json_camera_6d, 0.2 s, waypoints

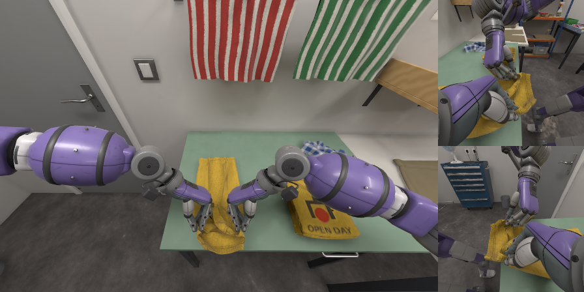R 59 219 402, -1 97 23, -93 -10 36, 0, tips 15 39 125, 22 51 126, 4 50 125, -13 47 121. L -56 219 403, 1 97 22, -93 9 -36, 0, tips 16 -37 126, 22 -51 126, 5 -50 125, -13 -47 122. Base. Head 0 45. Camera 1359, 0 -71 -71
{"right": {"position": [0.059, 0.219, 0.402], "rotation": [-0.374, 0.206, -0.904, -0.927, -0.096, 0.362], "gripper": 0.000, "thumb": [0.015, 0.039, 0.125], "index": [0.022, 0.051, 0.126], "middle": [0.004, 0.050, 0.125], "ring": [-0.013, 0.047, 0.121]}, "left": {"position": [-0.056, 0.219, 0.403], "rotation": [0.370, 0.204, -0.906, -0.929, 0.093, -0.359], "gripper": 0.000, "thumb": [0.016, -0.037, 0.126], "index": [0.022, -0.051, 0.126], "middle": [0.005, -0.050, 0.125], "ring": [-0.013, -0.047, 0.122]}, "base": [0.000, 0.000, 0.000], "head": [-0.001, 0.784]}

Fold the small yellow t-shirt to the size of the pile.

{"right": {"position": [0.059, 0.222, 0.387], "rotation": [-0.379, 0.072, -0.923, -0.925, -0.035, 0.377], "gripper": 0.000, "thumb": [0.020, 0.078, 0.104], "index": [0.018, 0.028, 0.115], "middle": [0.005, 0.040, 0.120], "ring": [-0.013, 0.047, 0.121]}, "left": {"position": [-0.055, 0.222, 0.388], "rotation": [0.369, 0.080, -0.926, -0.930, 0.030, -0.367], "gripper": 0.000, "thumb": [0.020, -0.077, 0.105], "index": [0.018, -0.027, 0.114], "middle": [0.005, -0.040, 0.119], "ring": [-0.013, -0.047, 0.122]}, "base": [0.000, 0.000, 0.000], "head": [-0.002, 0.783]}
